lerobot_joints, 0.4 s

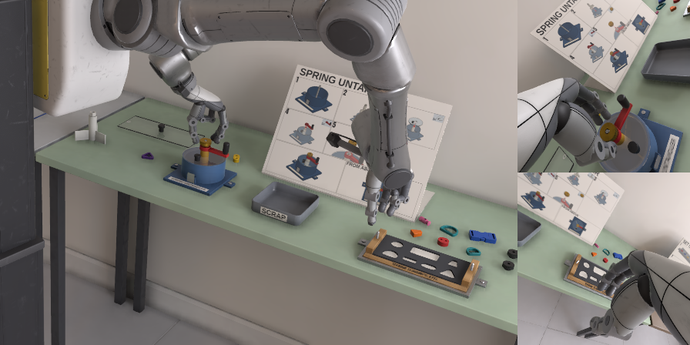R joints -21 110 -35 111 -39 -8 140, 408 -547 199, 0 0 -100, 100 0 0, 43, tips 14 21 134, 25 80 135, 6 80 135, -11 43 71. L joints 82 34 -106 103 -148 50 -86, 550 24 110, 0 0 -100, -92 40 0, 36, tips 14 -25 134, 26 -77 135, 7 -76 135, -11 -43 71. Torso joints 847. Base. Camera -844 -1128 930, 73 51 -45, 61 -78 11
{"right_j1.pos": -21.2, "right_j2.pos": 109.9, "right_j3.pos": -34.8, "right_j4.pos": 110.9, "right_j5.pos": -38.9, "right_j6.pos": -7.5, "right_j7.pos": 140.4, "right_grip.pos": 41, "right_thumb_x.pos": 13.7, "right_thumb_y.pos": 21.0, "right_thumb_z.pos": 133.9, "right_index_x.pos": 25.5, "right_index_y.pos": 79.8, "right_index_z.pos": 135.5, "right_middle_x.pos": 6.4, "right_middle_y.pos": 80.4, "right_middle_z.pos": 135.0, "right_ring_x.pos": -10.8, "right_ring_y.pos": 43.5, "right_ring_z.pos": 71.3, "left_j1.pos": 82.2, "left_j2.pos": 34.2, "left_j3.pos": -106.1, "left_j4.pos": 103.2, "left_j5.pos": -147.7, "left_j6.pos": 49.8, "left_j7.pos": -86.0, "left_grip.pos": 35, "left_thumb_x.pos": 14.4, "left_thumb_y.pos": -24.7, "left_thumb_z.pos": 133.6, "left_index_x.pos": 25.5, "left_index_y.pos": -77.0, "left_index_z.pos": 135.4, "left_middle_x.pos": 6.8, "left_middle_y.pos": -76.5, "left_middle_z.pos": 135.3, "left_ring_x.pos": -10.9, "left_ring_y.pos": -43.3, "left_ring_z.pos": 70.9, "t1.pos": 846.5, "forward.pos": 0.0, "left.pos": 0.0, "turn_left.pos": 0.0}

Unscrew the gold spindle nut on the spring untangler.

{"right_j1.pos": -21.2, "right_j2.pos": 109.9, "right_j3.pos": -34.8, "right_j4.pos": 110.9, "right_j5.pos": -39.0, "right_j6.pos": -7.5, "right_j7.pos": 140.4, "right_grip.pos": 42, "right_thumb_x.pos": 13.8, "right_thumb_y.pos": 20.9, "right_thumb_z.pos": 134.3, "right_index_x.pos": 25.6, "right_index_y.pos": 80.3, "right_index_z.pos": 135.6, "right_middle_x.pos": 6.4, "right_middle_y.pos": 81.0, "right_middle_z.pos": 135.2, "right_ring_x.pos": -10.8, "right_ring_y.pos": 43.5, "right_ring_z.pos": 71.6, "left_j1.pos": 84.3, "left_j2.pos": 35.5, "left_j3.pos": -109.1, "left_j4.pos": 102.3, "left_j5.pos": -148.0, "left_j6.pos": 39.4, "left_j7.pos": -93.4, "left_grip.pos": 34, "left_thumb_x.pos": 14.0, "left_thumb_y.pos": -24.5, "left_thumb_z.pos": 133.6, "left_index_x.pos": 25.6, "left_index_y.pos": -77.0, "left_index_z.pos": 135.3, "left_middle_x.pos": 7.0, "left_middle_y.pos": -77.0, "left_middle_z.pos": 135.3, "left_ring_x.pos": -10.9, "left_ring_y.pos": -43.2, "left_ring_z.pos": 70.6, "t1.pos": 846.5, "forward.pos": -0.1, "left.pos": 0.0, "turn_left.pos": 0.0}
